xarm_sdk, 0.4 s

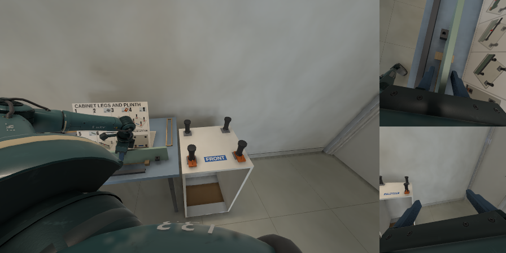R 245 -426 1066, 96 24 -12, 26 -89 38, 110. L 264 573 798, -24 28 -93, 77 64 0, 40. Base. Head 33 39. Camera 101 47 1334, 65 42 -63, 54 -84 0
right.set_servo_cartesian([245.0, -425.5, 1066.5, 107.2, -66.8, 87.9])
right.set_gripper_position(850)
left.set_servo_cartesian([264.2, 573.2, 798.4, -179.9, -21.8, 129.9])
left.set_gripper_position(313)
base.move(0.0, 0.0, 0.0)
head.move(33.0, 39.1)

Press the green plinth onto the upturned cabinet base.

right.set_servo_cartesian([245.0, -425.4, 1066.5, 107.2, -66.8, 87.9])
left.set_servo_cartesian([264.2, 573.2, 798.7, -179.9, -21.8, 129.4])
left.set_gripper_position(4)
base.move(0.0, 0.1, 0.0)
